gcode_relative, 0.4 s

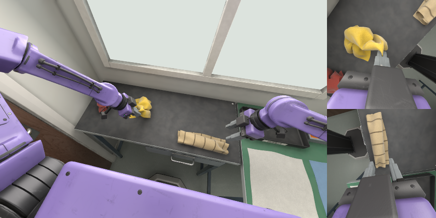R 383 -212 953, 0 33 -94, 100 -1 0, 43. L 413 208 908, 22 -33 -92, -86 -52 -2, 2. Base. Head 12 58. Camera 117 14 1477, 52 11 -85, 21 -98 0

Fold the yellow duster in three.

T1 G91 G1 X15.2 Y16.2 Z2.4 A7.4 B-0.2 C0.1 S47.5
T2 G91 G1 X14.4 Y-24.1 Z45.6 A2.3 B-0.5 C-7.3 S0.0
